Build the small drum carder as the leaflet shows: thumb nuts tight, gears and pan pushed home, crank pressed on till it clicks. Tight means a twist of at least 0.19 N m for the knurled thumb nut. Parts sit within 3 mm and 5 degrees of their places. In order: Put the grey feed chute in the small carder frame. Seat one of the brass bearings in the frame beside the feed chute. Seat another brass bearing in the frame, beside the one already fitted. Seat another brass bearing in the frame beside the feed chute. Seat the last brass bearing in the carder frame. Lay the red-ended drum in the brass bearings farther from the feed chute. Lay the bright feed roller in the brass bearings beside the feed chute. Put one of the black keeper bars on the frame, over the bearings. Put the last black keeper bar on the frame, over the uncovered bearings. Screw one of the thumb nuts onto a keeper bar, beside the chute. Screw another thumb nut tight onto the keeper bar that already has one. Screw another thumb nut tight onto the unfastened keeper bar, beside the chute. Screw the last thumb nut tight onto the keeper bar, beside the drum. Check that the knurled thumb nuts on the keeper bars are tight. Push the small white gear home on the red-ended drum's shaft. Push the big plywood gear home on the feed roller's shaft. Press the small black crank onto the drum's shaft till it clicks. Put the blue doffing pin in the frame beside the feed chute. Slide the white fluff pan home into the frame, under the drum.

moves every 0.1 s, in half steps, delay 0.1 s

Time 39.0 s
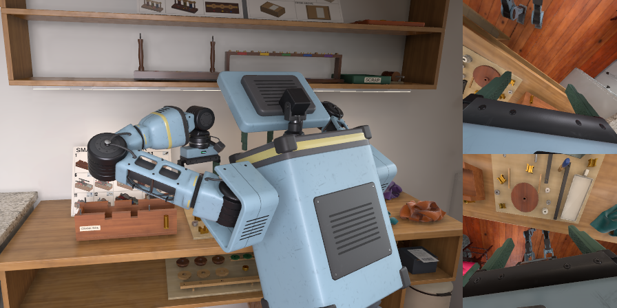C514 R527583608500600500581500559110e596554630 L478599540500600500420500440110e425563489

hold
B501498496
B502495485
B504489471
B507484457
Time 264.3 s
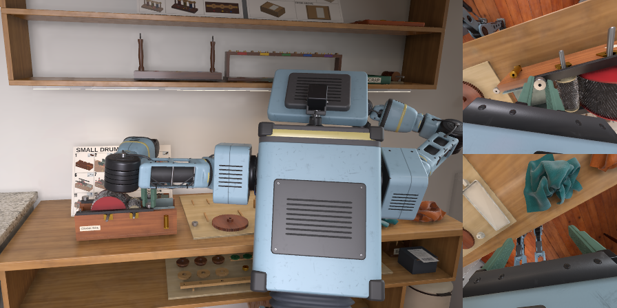C514 R624598614500600500600500491110e692562580 L428634586500600500407500538024e428580510

L500500500500602500500
L500500500500602500500e498510498
L500500500500602500500
L500500500500602500500
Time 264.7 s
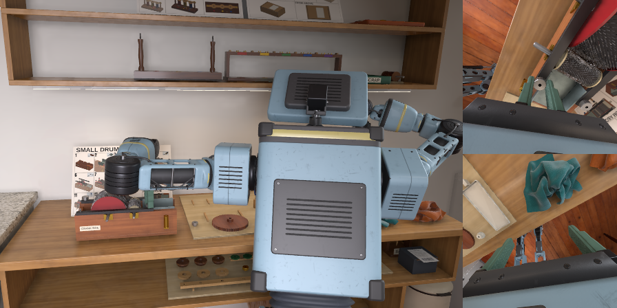C514 R624598614500600501600500491110e692562581 L429634586500600500460500592024e428582510

L500498500500600500500e500506498
L500498500500602500500
L500498500502602500490e500508498
L500498500502602500500
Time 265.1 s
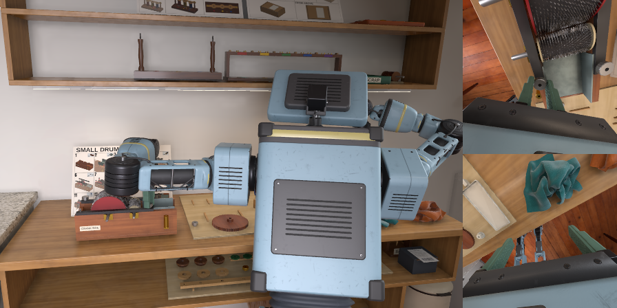C514 R624598614500600500600500491110e692562581 L429634586500600500535500594024e428582510

L500498500500602500500e500506502
L500500500500602500500
L500498500500578500500
L500498500500538500500e498506498
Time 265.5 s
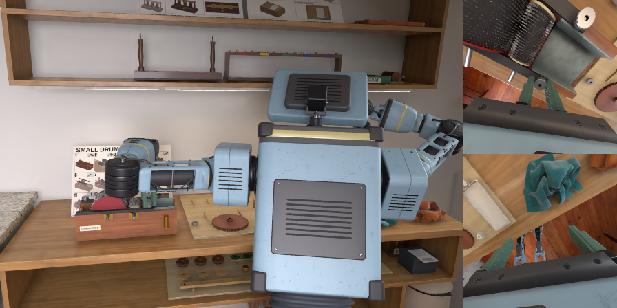C514 R624598614500600500600500491110e692562581 L429634586500600501589499545024e428583510

hold
hold
hold
hold
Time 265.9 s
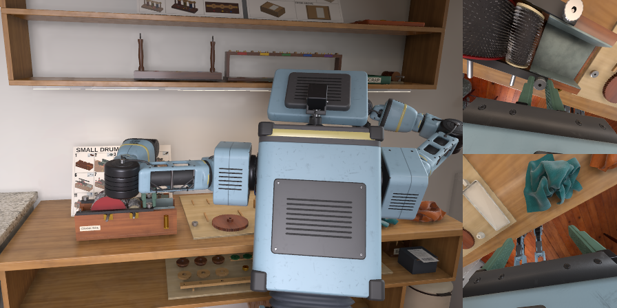C514 R624598614500600500600500491110e692562580 L429634586501600501593499536024e427584510

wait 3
L500496500500500500514
L500496500500500500507
L502500500
hold
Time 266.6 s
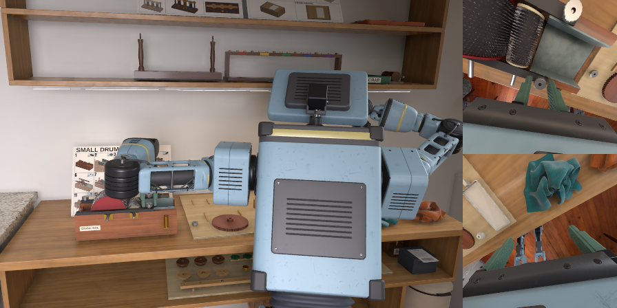C514 R624598614500600500600500491110e692562580 L429634586500600501593499536031e427584510

L500500500500476500500
L500500500500432500500
L500500500500402500500e501498496
L500500500500394500500
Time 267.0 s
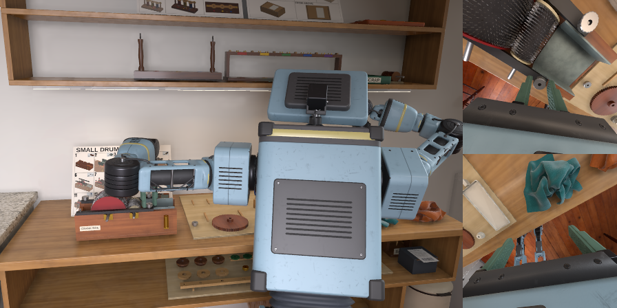C514 R624598614500600500600500491110e692562580 L429634586500600501576499565031e427583510

L500500500500394500500e500498498
L500500500500392500500
L500500500500392500500
L500500500498392500500e500496502
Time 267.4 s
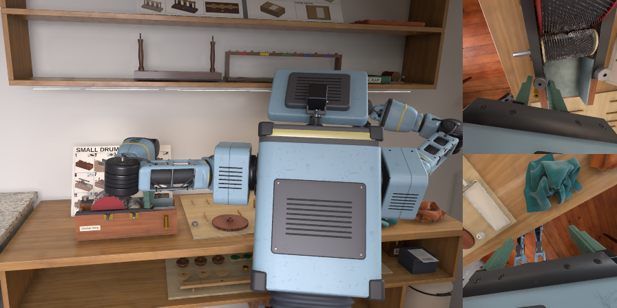C514 R624598614500600500600500491110e692562580 L429634586500600501505499600031e428582509

L500500500498394500500
L500500500500392500500e500496500
L500500500500392500500
L500500500500394500500e500496500
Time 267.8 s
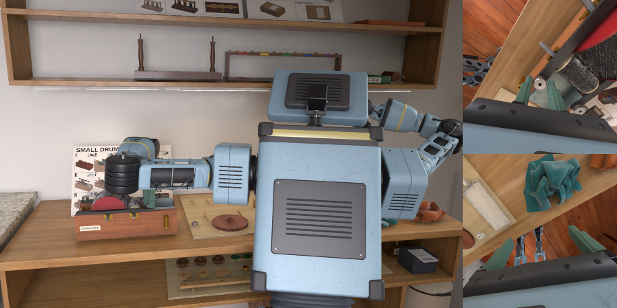C514 R624597614500600501600500491110e692562580 L429634586500600501431500572031e428581510

L500500500500392500500
L500500500500394500500e502492500
L500500500500392498500
L500500500500392498500e500498498
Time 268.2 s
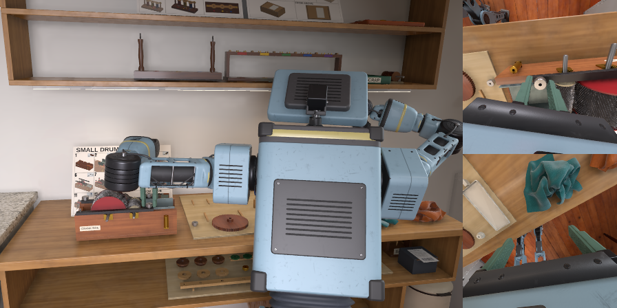C514 R624598614500600500600500491110e692562581 L429634586500600500400500499031e428579510

L500500500500394500500
L500500500498394500500e500494500
L500500500498392500500
L500500500500392500500e502492500
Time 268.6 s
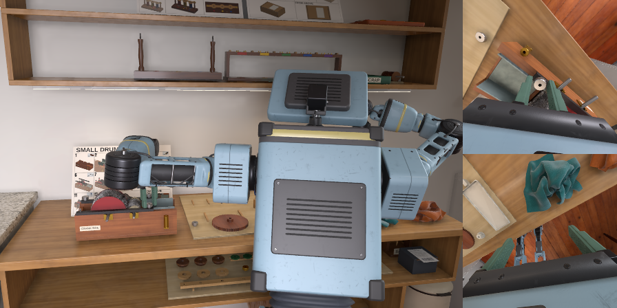C514 R624598614500600500600500491110e692562581 L429634586501600500432501427031e428578510

L500500500500392500500
L500500498500394500500e501498496
L500500500500394500500
L500500500500392500500
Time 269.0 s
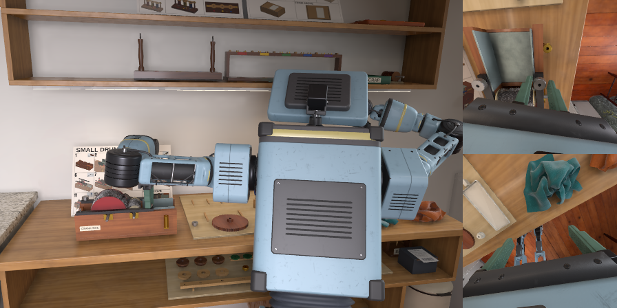C514 R624598614500600501600500491110e692562580 L429634586501600500496500400031e428576510

L500500500500392500500e502492500
L500500500500392500500
L500500500500418500500
L500500500500462500500
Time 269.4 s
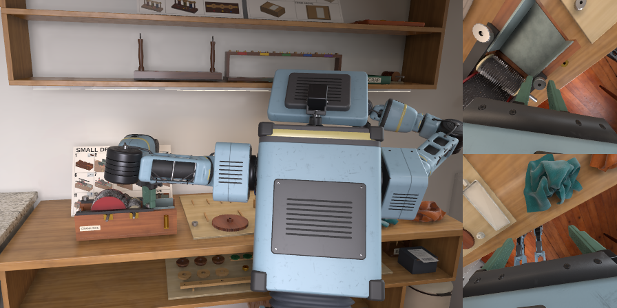C514 R624598614500600500600500491110e692562580 L429634586500600501576500435031e428574510

hold
hold
L500500500500500500489
hold
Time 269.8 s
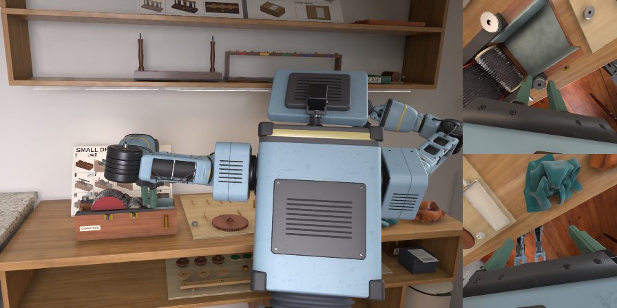C514 R624598614500600500600500491110e692562580 L429634586500600501582500442031e429573510

hold
hold
L500500500500524500500e500506500
L500500500500564500495
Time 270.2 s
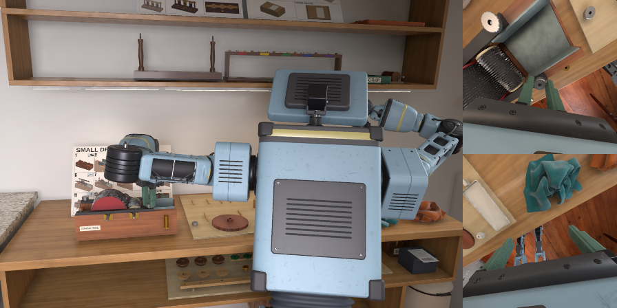C514 R624598614500600500600500491110e692562580 L429634586500600501580500441024e429573510

L500500500500592500500e498512500
L502500500500600500500
L500500500500602500500e498510500
L500500500500602500500
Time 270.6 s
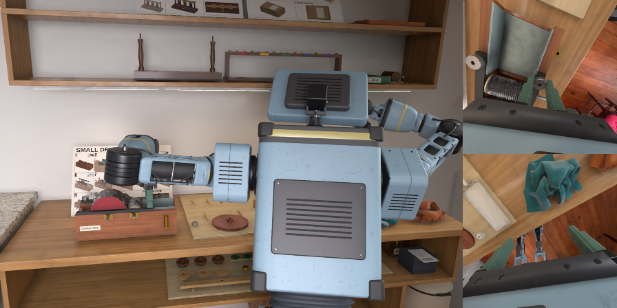C514 R624598614500600501600500491110e692562581 L429634586500600501525500403024e428575510

L500500500500602500500e498510500
L500500500500600500500
L500500500500602498500e498510500
L500500500500602500500
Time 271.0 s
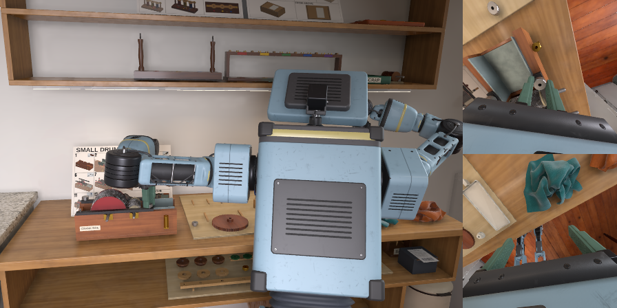C514 R624598614500600500600500491110e692562580 L429634586501600500451500413024e428577510

L500500500502602500500e500508498
L500500500502602500500
L500500500500602500500e498512500
L500500500500602500500
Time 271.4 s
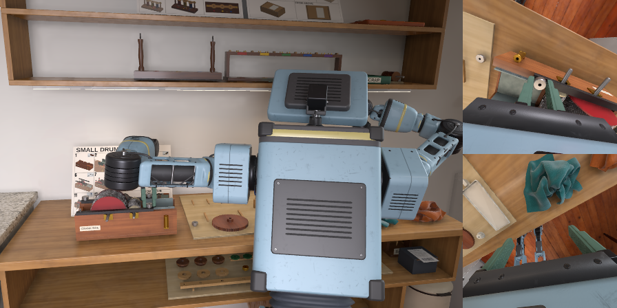C514 R624598614500600500600500491110e692562581 L429634586501600501404501472024e428578509

L502500500500602500500
L502500500500602500500e500506500
L502500500500602500500
L502500500500602500500e498510498
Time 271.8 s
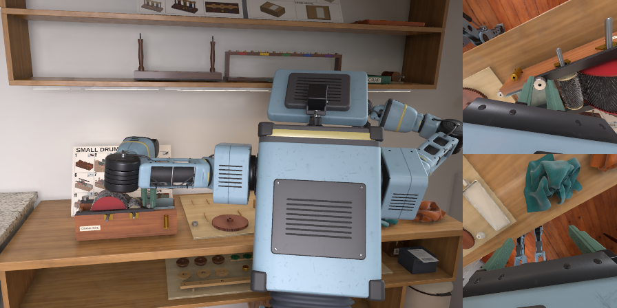C514 R624598614500600500600500491110e692562580 L428634586500600500412500547024e428580510

L502500500500602500500
L502500500500600500500e500504500
L502500500502602500500
L502500500502602498500e501510496
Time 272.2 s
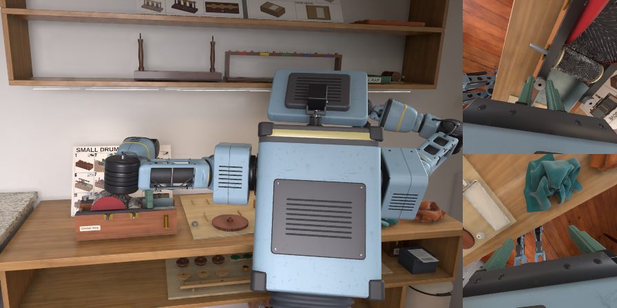C514 R624598614500600500600500491110e692562581 L428634586500600500469500595024e427581510

L502500500500602500500
L502500500500600500500e500506502
L502500500500600500490
L502500500500602500500e500508500
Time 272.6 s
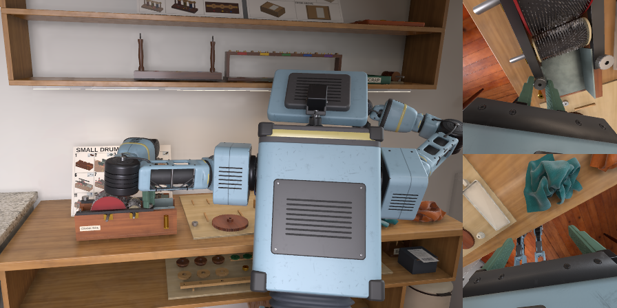C514 R624598614500600500600500491110e692562581 L428634586500600500535500594024e428582510

L502500500500602500500
L502500500500604498500e498508498
L502500500500580498500
L500500500500536500500
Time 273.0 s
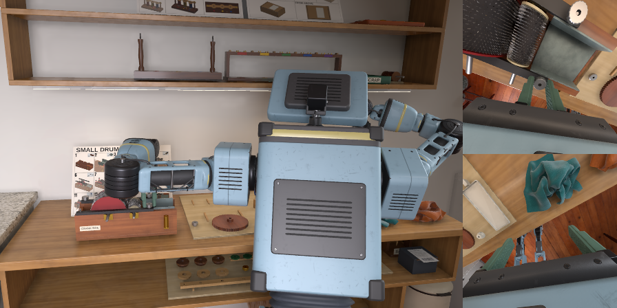C514 R624597614500600501600500491110e692562581 L429634586500600501594499535024e427584510

L500500500500510500500
hold
hold
hold
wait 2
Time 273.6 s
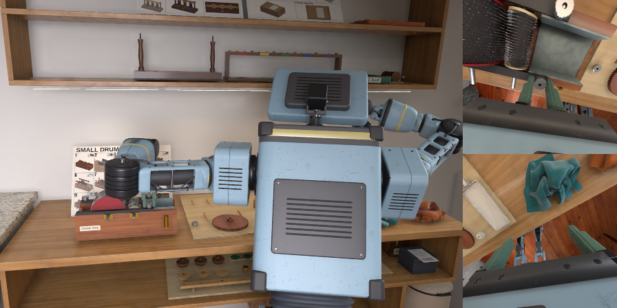C514 R624598614500600500600500491110e692562580 L429634586500600501597499526024e427584510

hold
hold
L500502500
hold
hold
L500502500500500500515
L500502500500500500506
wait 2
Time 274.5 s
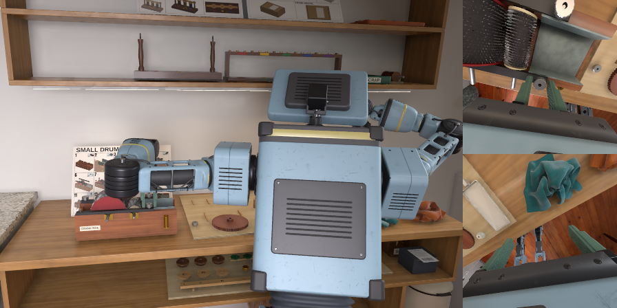C514 R624598614500600500600500491110e692562580 L429634586500600501597499526030e427584510

L500500500500476500500
L500500500500434500500e500502498
L500500500500406500500
L500500500500398500500e501500496
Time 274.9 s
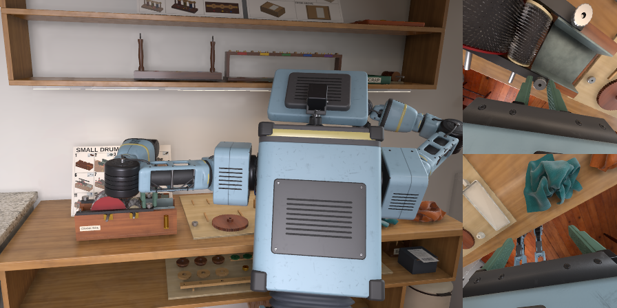C514 R624598614500600500600500491110e692562580 L429635586500600501583499556030e427584510

L500498500500398500500
L500500500500398500500
L500500500500396500500e500496500
L500500500500396500500
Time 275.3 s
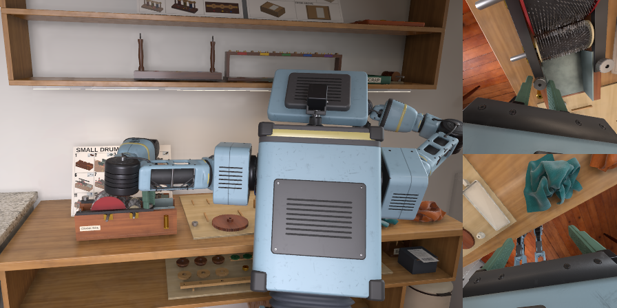C514 R624598614500600500600500491110e692562580 L429635586500600501520499598030e428582509

L500500500500398500500e500496500
L500500500500398500500
L500500500500396500500e500498498
L500500500500396500500
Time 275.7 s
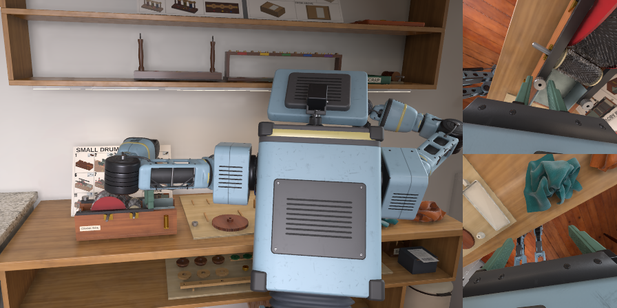C514 R624598614500600500600500491110e692562580 L429634586500600501445499584030e428581509

L500500500500398500500
L500500500500398498500e500498498
L500500500500398498500
L500500500498398500500
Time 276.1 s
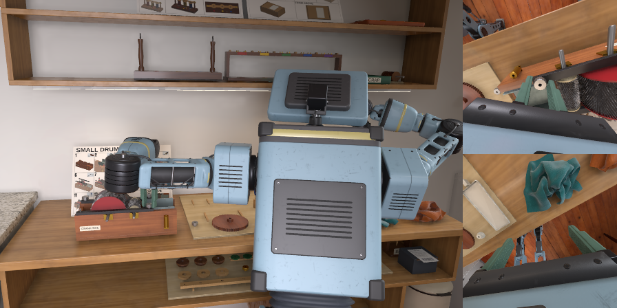C514 R624598614500600501600500491110e692562580 L429634586500600501402500521030e428580509

L500500500498398500500e500494502
L500500500500398500500
L500500500500396500500e500500498
L500500500500396500500
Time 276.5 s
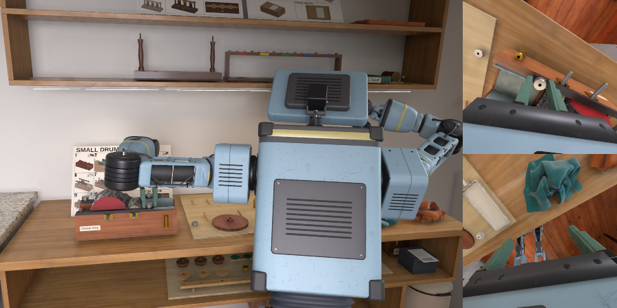C514 R624598614500600500600500491110e692562581 L428634586500600500416500446030e428579510

L500500500500398500500
L500500500500398500500e502490500
L500500500500396500500
L500500500500396500500e500496498
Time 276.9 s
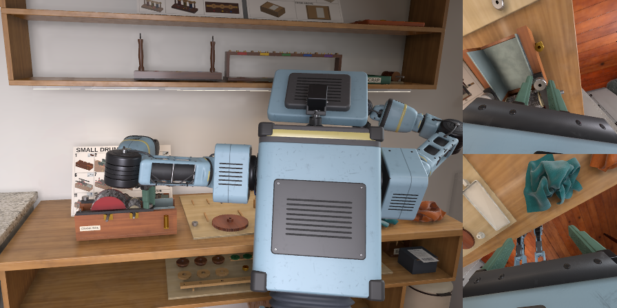C514 R624598614500600500600500491110e692562581 L429634586500600500478500402030e428577510

L500500500500398500500
L500500500500398500500e500498498
L500500500500398500500
L500500500500398500500
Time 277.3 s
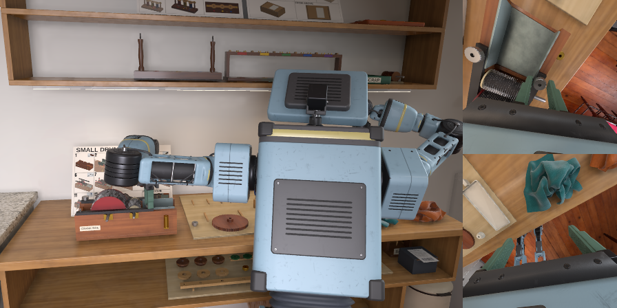C514 R624598614500600500600500491110e692562580 L429634586501600500553500415030e428576510

L500500500500420500500e502492500
L500500500500462500500
hold
hold
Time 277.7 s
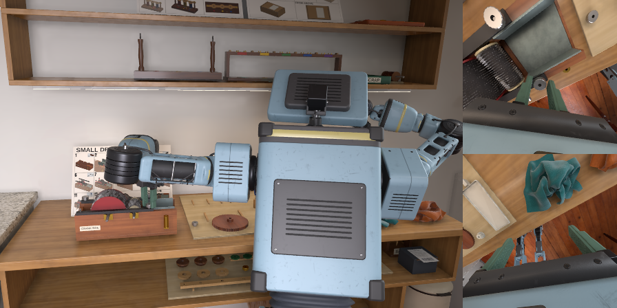C514 R624598614500600500600500491110e692562581 L429634586501600500586500448030e428574510

L502500500500500500489
hold
L500500500
hold
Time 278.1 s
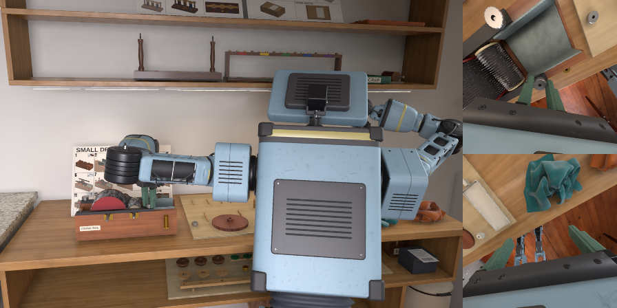C514 R624598614500600500600500491110e692562581 L429634586500600500586500448025e428574510

L500500498500524500500
L500500498500564500500e499510496
L500500498500592500500
L500500500500602500500
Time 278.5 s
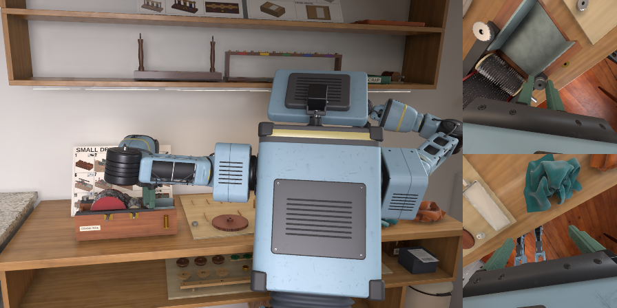C514 R624598614500600500600500491110e692562581 L429634586500600501565500424024e428575510

L500500500500602500500e498510500
L500500500500602500500
L500500500500600500500e500506502
L500500500500602500500
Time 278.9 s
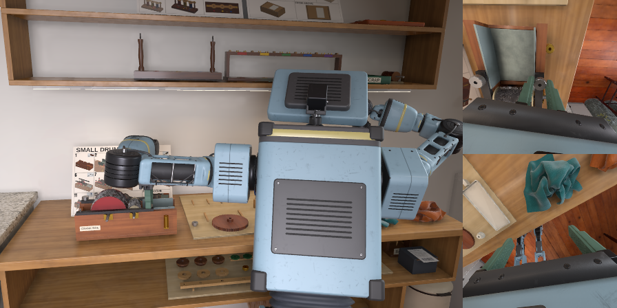C514 R624598614500600500600500491110e692562580 L429634586500600500494500400024e428577510

L500500500500586500500e498512498
L500500500500560500500
L500500500500540500500
L500500500500534500500
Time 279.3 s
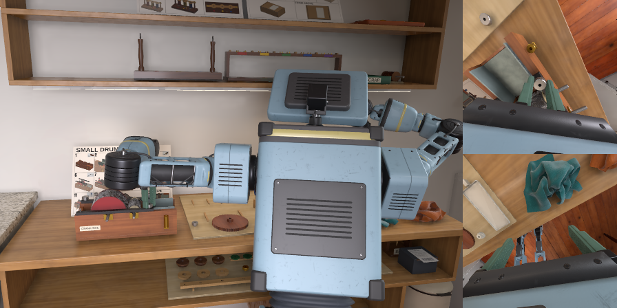C514 R624598614500600501600500491110e692562580 L429634586500600500441500419024e428578510

L500500500500534500500
L500500500500534500500
L500500500500548500500e500506498
L500500500500574500500
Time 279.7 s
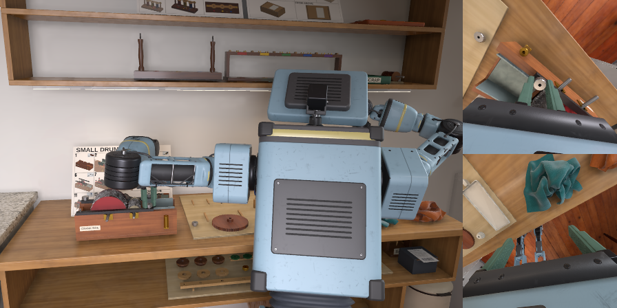C514 R624598614500600500600500491110e692562580 L429634586500600500421500438024e428578510

L500500500500594500500e500506500
L500500500500602500500
L500500500500602500500e498510498
L500500500500600500500
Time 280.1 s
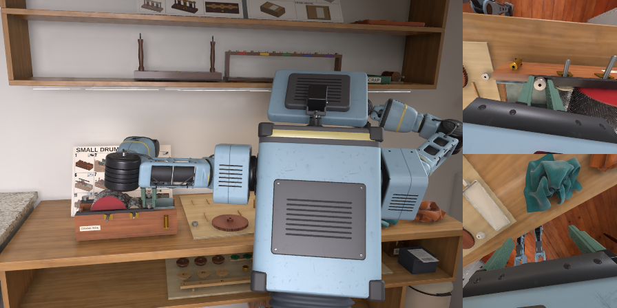C514 R624598614500600500600500491110e692562581 L428635586500600500400500504024e428579510

L500500500500602500500e500506500
L502500500500602500500
L502500500500602500500e499510496
L502500500500602500500
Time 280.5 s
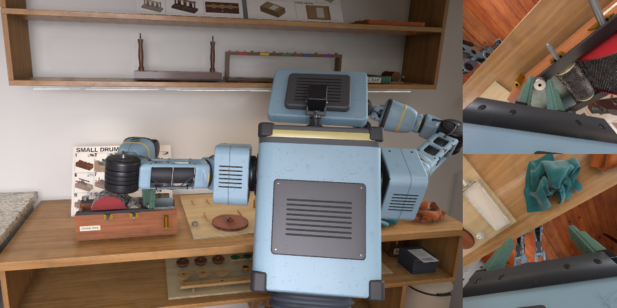C514 R624598614500600500600500491110e692562581 L428635586500600500431500572024e428581510

L502500500500602500500e500506500
L502500500500600500500
L502500500500602500500e500508498
L502500500500602498500
